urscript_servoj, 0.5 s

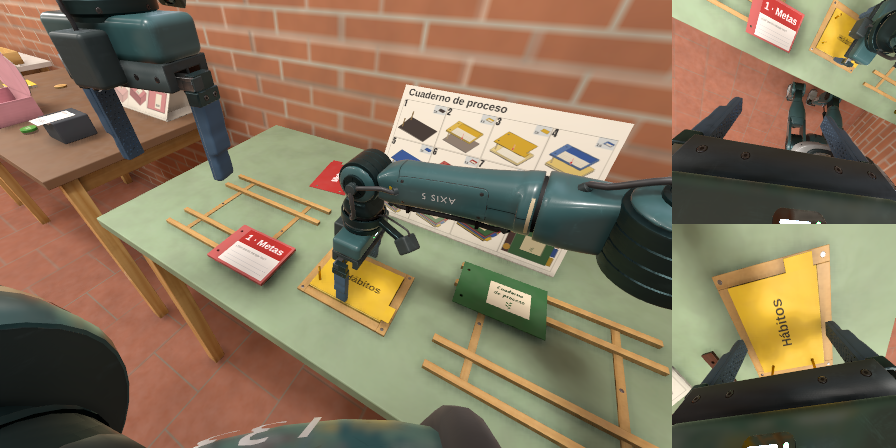R joints 90 -8 -102 68 -85 79 -3, 450 113 41, 0 0 -100, -98 20 0, 110. L joints -9 121 42 119 -48 98 -133, 304 284 322, 0 0 -100, 0 -100 0, 110. Torso joints 352. Base. Head 21 41. Camera 108 30 467, 70 26 -66, 35 -94 0
servoj([1.5778, -0.1362, -1.7813, 1.1837, -1.4846, 1.3736, -0.0604]) # right
rq_move(0) # right
servoj([-0.1538, 2.1082, 0.7300, 2.0838, -0.8361, 1.7169, -2.3284]) # left
rq_move(0) # left
set_torso([0.352])
set_base([0.000, 0.000, 0.0000])
set_head([0.3598, 0.7230])

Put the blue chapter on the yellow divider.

servoj([1.6498, 0.0424, -1.7458, 1.4314, -1.4693, 1.4072, -0.1294]) # right
set_base([0.000, 0.000, -0.0002])
